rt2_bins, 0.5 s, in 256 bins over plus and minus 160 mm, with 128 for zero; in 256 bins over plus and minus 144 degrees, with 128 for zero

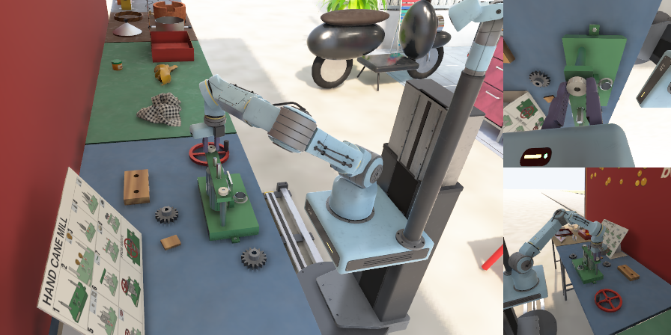R 506 -159 969, 0 0 -100, -97 -22 0, 26. Base. Camera 689 934 1650, -23 -79 -57, -97 24 5

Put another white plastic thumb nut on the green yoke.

0 128 127 128 128 128 128 112 128 128 128
